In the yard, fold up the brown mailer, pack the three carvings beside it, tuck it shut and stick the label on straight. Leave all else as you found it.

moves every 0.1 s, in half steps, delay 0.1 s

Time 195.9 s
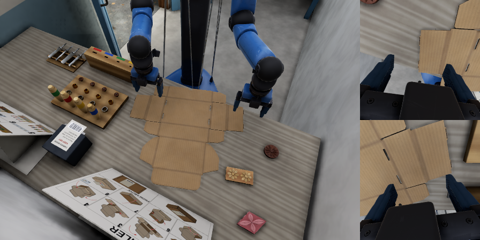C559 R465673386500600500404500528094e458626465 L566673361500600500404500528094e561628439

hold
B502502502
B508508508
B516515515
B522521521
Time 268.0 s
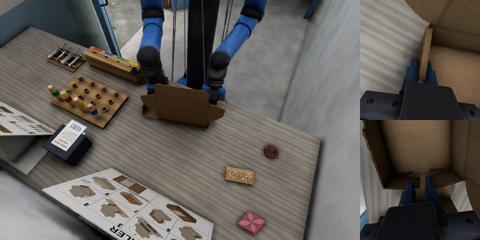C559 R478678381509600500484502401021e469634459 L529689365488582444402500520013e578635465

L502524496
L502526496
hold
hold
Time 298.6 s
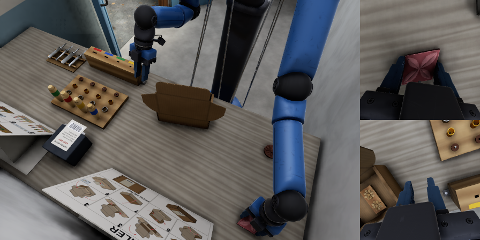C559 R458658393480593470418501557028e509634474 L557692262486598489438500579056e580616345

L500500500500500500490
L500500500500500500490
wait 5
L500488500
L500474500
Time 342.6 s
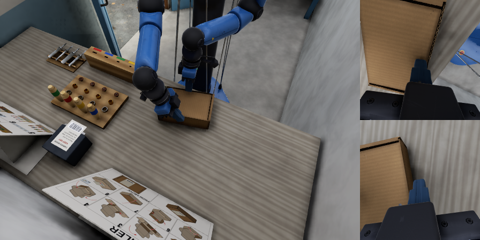C559 R498671351547587488477499403000e472610438 L508672389494599487521514597000e571620451

R436482560471500506500 L476476449485522541540
R439480568471500506500 L452474410484522543540
R447480570471500506500 L437476395482522542526
R454478573471500506500 L431478389480520541500
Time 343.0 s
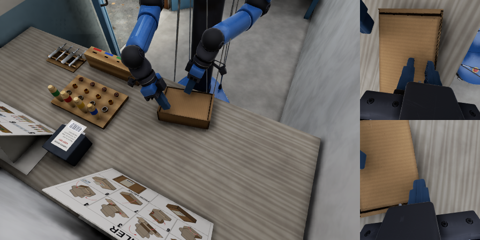C559 R484667364543585470477478405000e470618460 L505668382462591481530531590030e576621455

R468474576471500506500 L427482394477520542500
R501474563472500507500 L421488405476518542500
R528480544478500505500 L417494414476516542500
R525490523488500503500 L424500423476514537500
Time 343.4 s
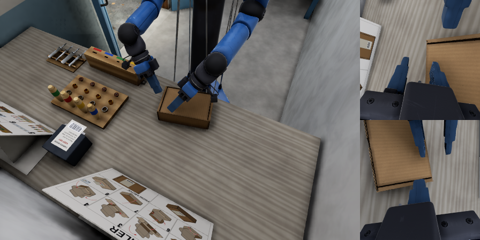C559 R478661379539578452479456412000e474621485 L488665359433570476529555579042e569619441

R508498506 L437502437479510530500
L464502463490504517500
L488502488
L497500501
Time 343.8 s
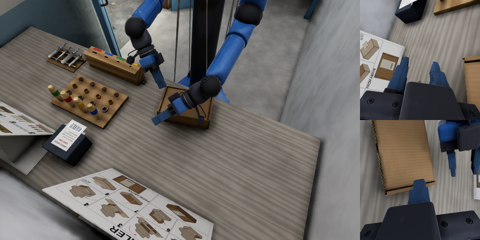C559 R481660382538576447480451415000e475620491 L476665345418550474521570568042e562614428

hold
hold
hold
B502497498
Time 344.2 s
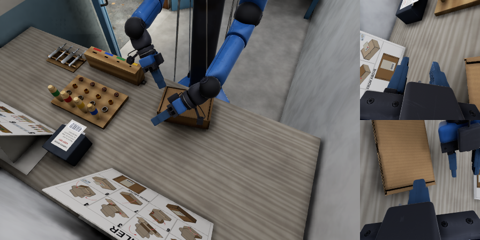C559 R481660382538576447480451415000e475620491 L475665346418550473521570568042e562614428

B508490492
B516481483
B523472476
B527465471
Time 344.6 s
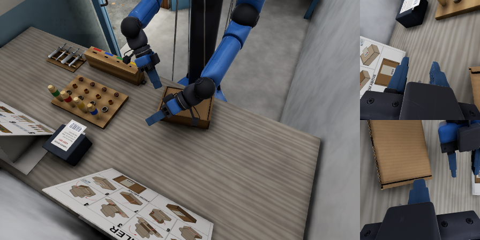C559 R475659381536576446478451416000e470620490 L468664345417550476522571567042e555614425

B529462469
B529463469
B526468473
R507496503 B519475479
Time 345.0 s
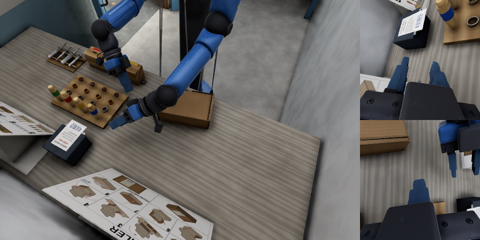C559 R444660377532576443469452418000e452620487 L434665342415550484529570565042e531614414

B512485486
B505494494
hold
hold
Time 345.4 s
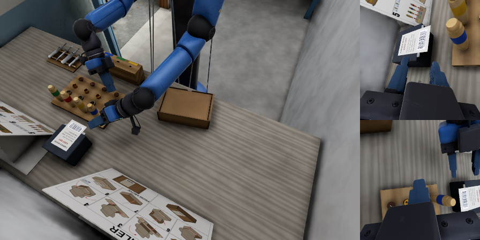C559 R431660377529576442466452419000e443620486 L419665343415551487532570564042e518614410

hold
hold
hold
hold
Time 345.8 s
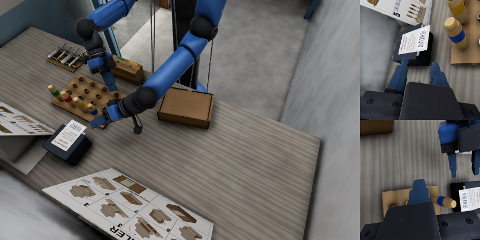C559 R432660378529576442466451419000e444620486 L420665343414550487532570564042e519614410

hold
hold
hold
R500518500 L485492513
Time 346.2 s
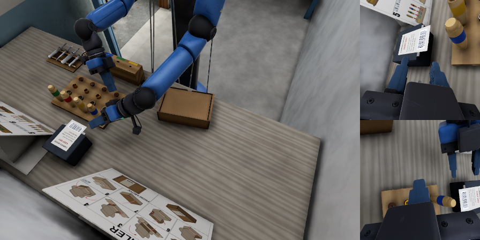C559 R432660378529576442466452419000e443620486 L420665343414550487532570564042e519614410

R500540500 L466488524
R499546502 L457498520
R499540502 L458508509
R500524500 L477508502
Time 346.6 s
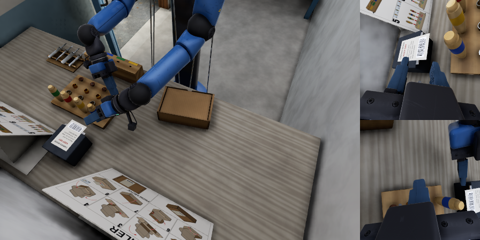C559 R432667378529576442466452419000e443620486 L414664346414550487532570564042e516614411

L494502499
L502500501
hold
L502498501498502499500
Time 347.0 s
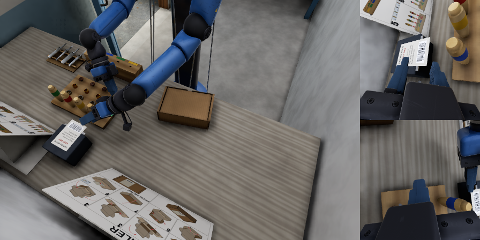C559 R432670377529576442466452419000e443620486 L411665346414550487532570564042e514613409

hold
L492504498
L482512500
L476516500
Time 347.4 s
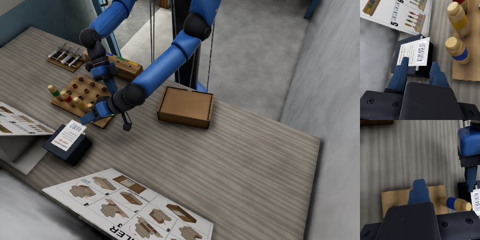C559 R432670378529576442466452419000e443620486 L410665346414550488532571563042e514612409

L474518499
L474518499
L474516499
L478512496500498500494
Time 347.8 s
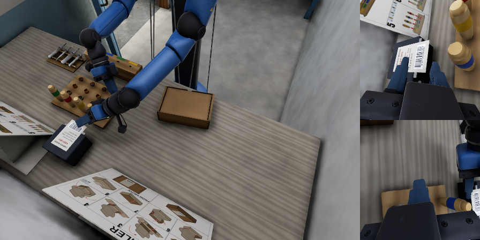C559 R432670378529576442466452419000e443620486 L405669346414550488532571563042e508609405

L484510497
L491506500
hold
L500498500
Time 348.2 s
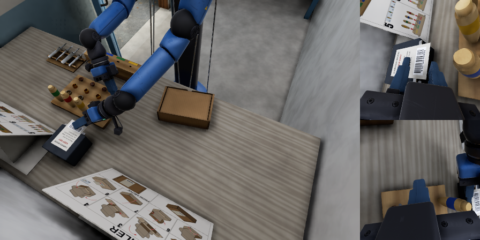C559 R432670378529576442466452419000e443620486 L401672346415550487532571563036e503606402

L500498500500500500464
hold
hold
hold
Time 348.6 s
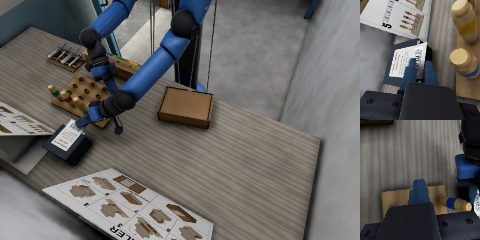C559 R432670378529576442466451419000e443620486 L401672347415551488533570563009e503606402

hold
L499506497
L498500495
L498492495
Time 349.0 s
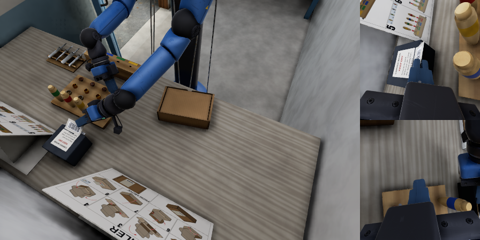C559 R432670378529576442466451419000e443620486 L401670346414549487531572562002e504606403

L497486496
R500500500 L496472494
L494458488
L493450488
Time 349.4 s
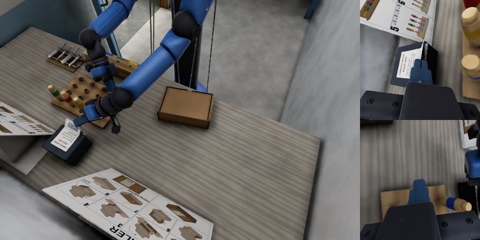C559 R432670377529576442466452419000e443620486 L400666344415550487532570563000e505607403

L494446488
L496440494
L499440497
L500462500
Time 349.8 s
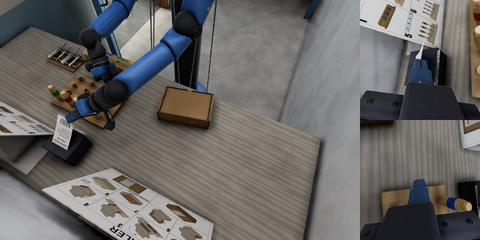C559 R432670378529576442466452419000e443620486 L399654342415550487532571563000e506608404

hold
hold
hold
hold
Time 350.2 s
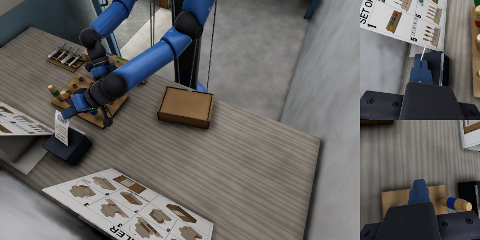C559 R432670378529576442466452419000e443620486 L399649342415550487532571563000e506608404

L500498500
R493498501510504498512 L519498507502500501500
R479494503526508492500 L552496516504500500500
R467492504541512489500 L584496523507500499500
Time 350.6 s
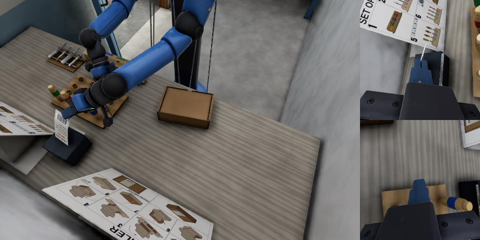C559 R431670378529578444465454418000e443620485 L401649343414550487532570564000e508609405

R457490506551518487500 L606494529509500500500
R457488506553518487500 L607496531509500500500
R462490506548516492500 L593496527509500500500
R471492504536512495500 L564496520506500501500
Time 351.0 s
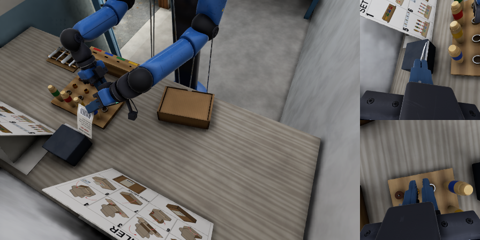C559 R423668379532590469452487413012e437620470 L422648348415552490532566568000e523617416

L527498508
hold
R499500502 L499500502
hold
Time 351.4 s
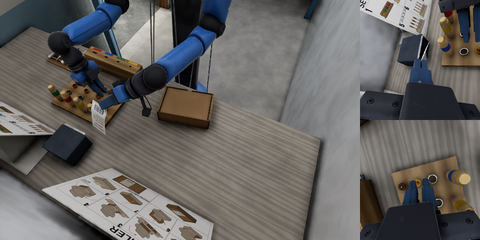C559 R419667379533593482447502415012e433619462 L430647351415552491532565569000e528618420

B498501504
B493505516
B485510533
B477514548
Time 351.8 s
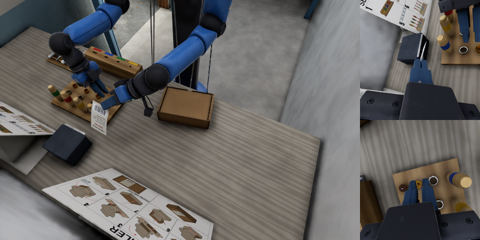C559 R422667379534593483449502414012e435619462 L433648350415552490531564570000e530618422

B472517558
B470519563
B470519564
B472516559
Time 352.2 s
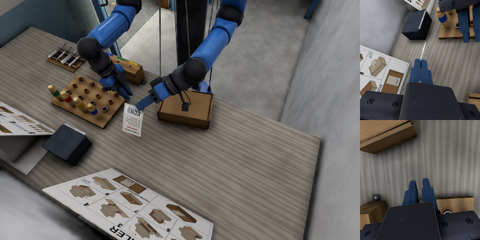C559 R451667376536593488464502407012e449619460 L467647350418552475518564574000e549618437

B477513549
B484510535
B492505519
hold
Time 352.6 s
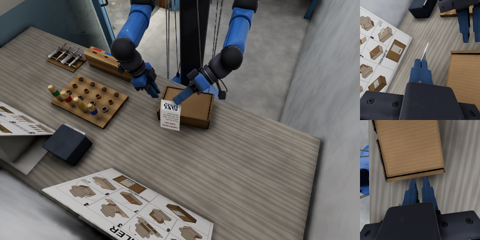C559 R476667378537593494479502402012e461619460 L496647355422551463507565576000e564618453

hold
hold
hold
hold
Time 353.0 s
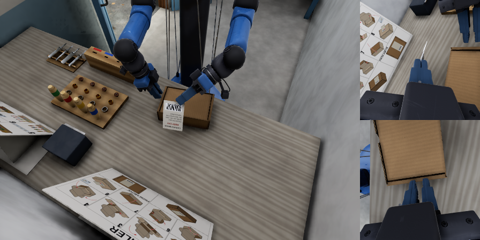C559 R477667377537593494480502402012e461619460 L497648354423552462506564576000e565618453

R502496501 L504496506
R504498482 L508496524502500501500
R505500462 L517498544506498501500
R504500455500498500500 L522496560510498503500
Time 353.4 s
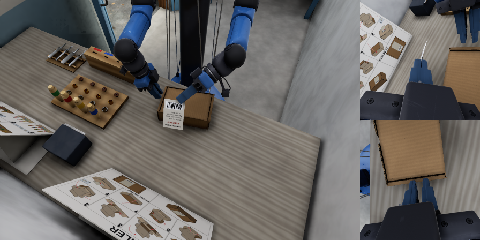C559 R477667376537593494480502402012e461619459 L498647357423552463506564577000e565619455

R505498458 L525494568510498503500
R505498476 L523494567508498502500
R503498495 L520494556507498503500
L511496532
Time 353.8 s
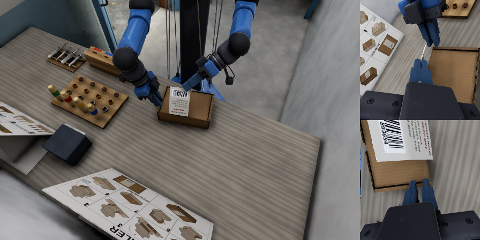C559 R478667368537593495481502402012e461617451 L503646370423553465503559581000e569621468

hold
hold
hold
hold
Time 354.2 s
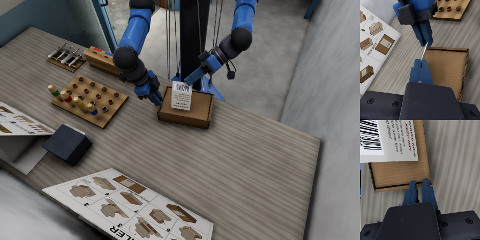C559 R478667368537593494481502402012e461617451 L504646375423553465502557582000e570621472

hold
L498514504501504503500
L496530505500508504500
L497530501
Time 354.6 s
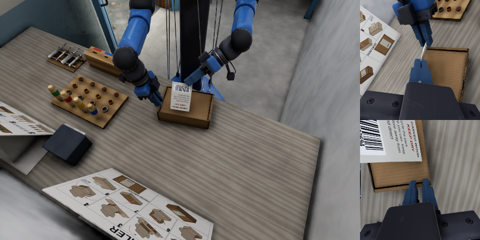C559 R478667368537593494481502402012e461617451 L504647375422552467503557582000e570621472

L500524500500502500500
L503516508498504499500
L504512515496504500500
L505516522493506501500
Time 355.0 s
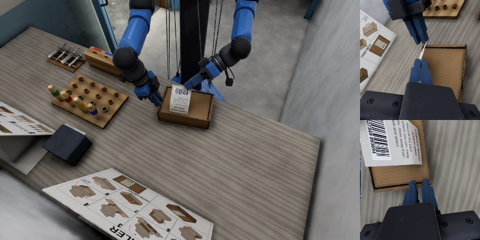C559 R478667368537593494481502402012e461617451 L504652375420551469505558582000e570621471

R504498502 L505522527491508500500
R521502499 L507528528489506499500
R541506498 L508534526487506498500
R550506497500502500500 L506534520487506498500
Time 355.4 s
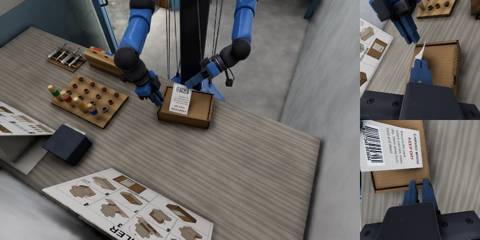C559 R480667368537593494481502402012e462617451 L505657381418549469509563577000e571621476

R552506498 L505532518490506497500
R552506498500502500500 L503528512490504497500
R547506498 L501524507490502497500
R527502500 L500514504
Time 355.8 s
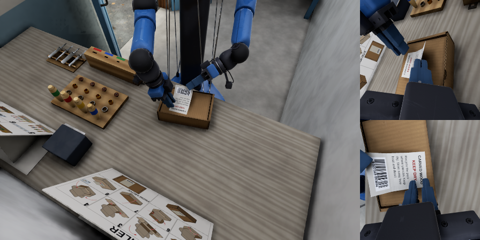C559 R491669367537593494479502402012e464617450 L506664385418548469513569571000e572620479

R509500500
R500500500
hold
hold
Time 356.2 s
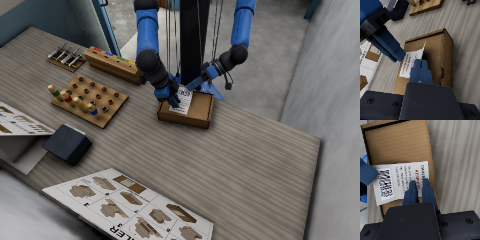C559 R495669367537593494479502402012e465617450 L506666385418547468514571569000e572620480

hold
L500498500500496500500
L499496502500492500500
L499498502500492500500
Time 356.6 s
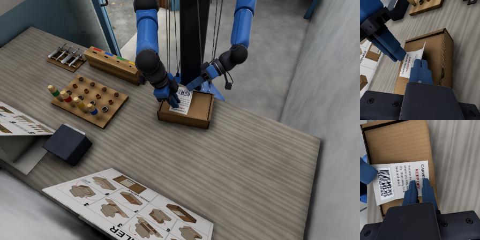C559 R495669367537593494479502402012e465617450 L506666385418548467513571570000e572620480

L499502502500494500500
L500502500500496500500
L500500500
hold
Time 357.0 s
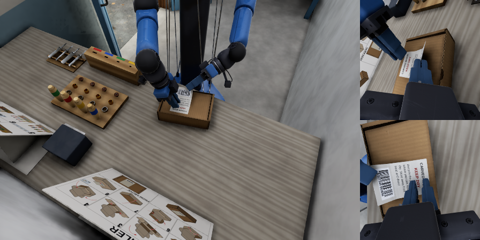C559 R495669367537593494479502402012e465617450 L506666385420548463510571570000e573620482

hold
R512510499
R521518497
R516520499
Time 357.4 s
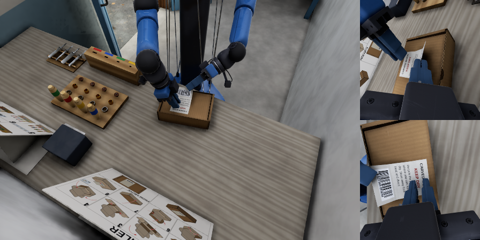C559 R496670367537593494479502402012e466617450 L506666385420548463510571570000e573620482

R506520501 L500500500500500500516
R501518503
R499516502
R499512502
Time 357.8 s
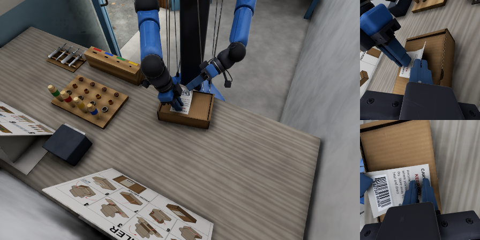C559 R498674367537593494479502402012e466617449 L506666385420548463510571570000e573620482

L501500503
L502500510
L504500520
L508500535
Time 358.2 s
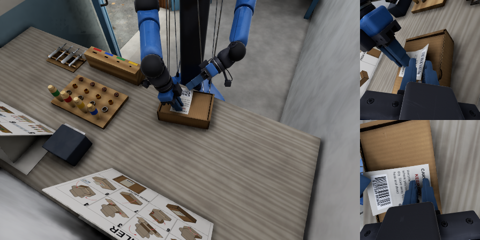C559 R498674367537593493479501402012e466617450 L506666387420548463510571570016e573620483

L511500547
L511494552
L515486547500500500540
L542484529500500500540
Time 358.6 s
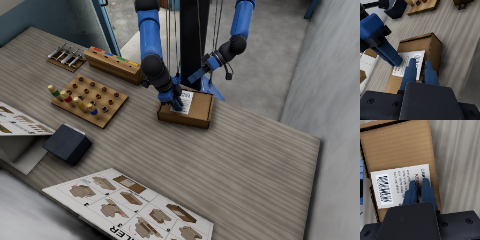C559 R498674367537593493479501402012e466617450 L509665397420548463510571570016e576618493

L568486510500500500540
L579486502499500502536
L575488501
L547494500
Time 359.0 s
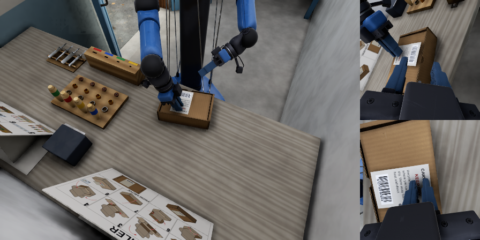C559 R498674367537593493479501402012e466617450 L522662401420547463509571570053e572616501

hold
hold
L500500496
hold
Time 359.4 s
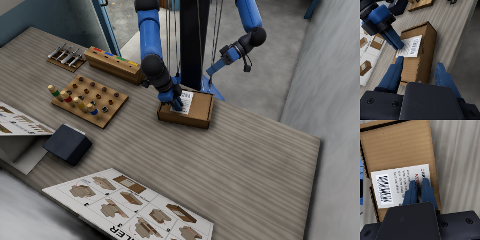C559 R498674367537593493479501402012e466617450 L527661402420547463509571570060e568616501

hold
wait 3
L500500496
L501500494
L500502496
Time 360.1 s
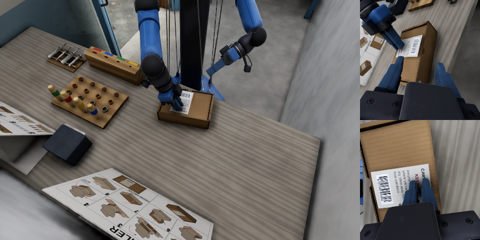C559 R498674367537593493479501402012e466617450 L528661401420547463509571570060e568616501

hold
hold
R499498502503500504500
R501488507505500509500
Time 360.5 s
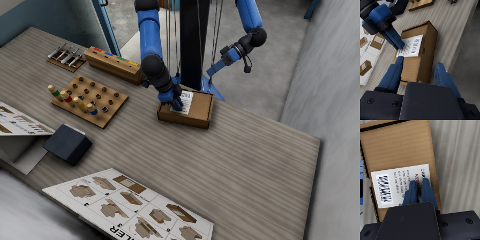C559 R498674367537593493479501402012e466617450 L528661401420547463509571570060e568616500

R506486520506500516500
R510492540507500523500
R512502550505500527500
R511510547504500524500
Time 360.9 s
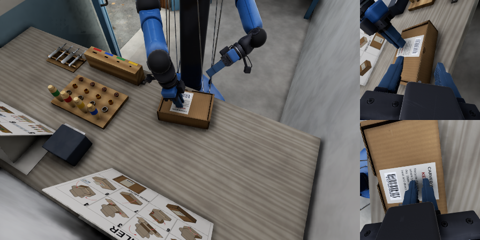C559 R499673371526597497479503402012e468617452 L527661400420547463509571570060e568616500

R505520527504500515500
R500524509
R498516499
R500508500500500500500
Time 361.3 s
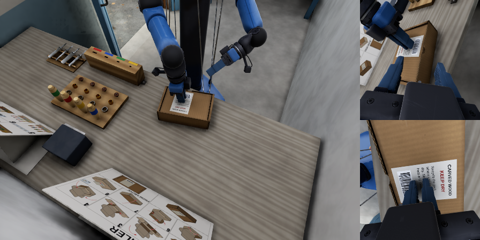C559 R501676378514599499479502402011e469618455 L528661401420547463509571570060e568616500

R500498504501500503500
R502486510504500506500
R505488522503500508500
R507500532500500509500
